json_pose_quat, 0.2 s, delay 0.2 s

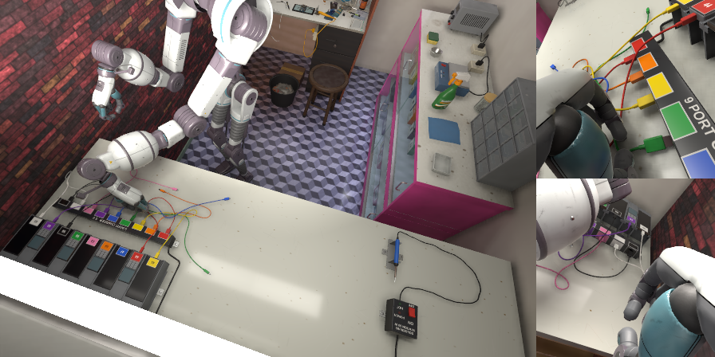R 547 -54 199, 0 -1 -100, 94 34 0, 2, tips 24 42 133, 27 75 135, 9 54 93. L 716 300 16, 9 7 -99, 58 -81 0, 3, tips 24 -41 133, 27 -76 135, 8 -54 93. Base. Camera 647 985 1102, -37 -34 -86, -73 68 5
{"right": {"position": [0.547, -0.054, 0.199], "rotation": [0.001, 0.575, 0.818, -0.002], "gripper": 0.002, "thumb": [0.024, 0.042, 0.133], "index": [0.027, 0.075, 0.135], "middle": [0.009, 0.054, 0.093]}, "left": {"position": [0.716, 0.300, 0.016], "rotation": [0.019, -0.951, -0.304, -0.053], "gripper": 0.003, "thumb": [0.024, -0.041, 0.133], "index": [0.027, -0.076, 0.135], "middle": [0.008, -0.054, 0.093]}, "base": [0.000, 0.000, 0.000]}

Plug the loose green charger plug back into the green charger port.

{"right": {"position": [0.548, -0.054, 0.199], "thumb": [0.024, 0.041, 0.133], "index": [0.027, 0.074, 0.135], "middle": [0.008, 0.054, 0.093]}, "left": {"position": [0.710, 0.297, -0.002], "rotation": [0.018, -0.949, -0.311, -0.052], "thumb": [0.024, -0.042, 0.133], "middle": [0.008, -0.055, 0.093]}}
